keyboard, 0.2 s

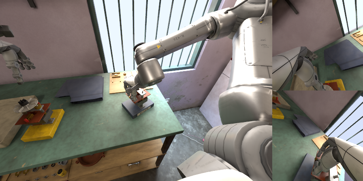R -29 384 394, -3 100 4, -55 -5 83, 6, tips 17 34 122, 18 67 123, 7 47 73, -11 44 66. L -445 220 365, 0 100 0, 46 0 -89, 104, tips 9 10 133, 25 -112 135, 6 -113 135, -11 -113 131. Base. Head -27 41. Camera 495, 0 65 76, 100 0 0

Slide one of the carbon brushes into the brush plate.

R> a8 s6 middle -1 1 3 ring 0 -1 1
